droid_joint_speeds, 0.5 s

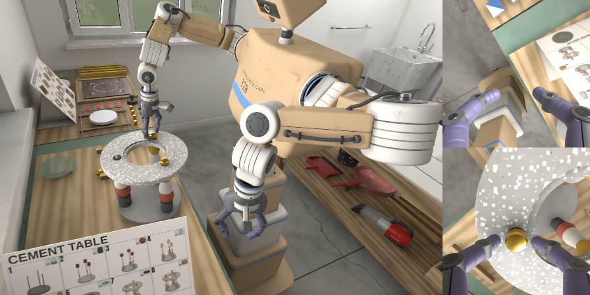R joints 109 12 -117 90 -68 18 117, 418 -156 1067, 0 -1 -100, 65 76 0, 39, tips 0 -29 146, 0 27 146. L joints 128 56 -128 119 -75 14 -58, 332 380 1102, 0 -1 -100, 90 -43 1, 42, tips 0 29 146, 0 -29 146. Torso joints 639. Base. Camera 572 700 1634, -38 -72 -59, -91 41 8

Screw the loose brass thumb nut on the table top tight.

[0.16, -0.08, -0.30, 0.06, 0.32, 0.13, -1.85, 0.68, 0.000, 0.000, 0.000, 0.000, 0.000, 0.000, 0.00, 0.00, 0.00, 0.00, 0.00, 0.00, 0.00, 0.66, 0.000, 0.000, 0.000, 0.000, 0.000, 0.000, 0.001, 0.000, 0.000, 0.000]
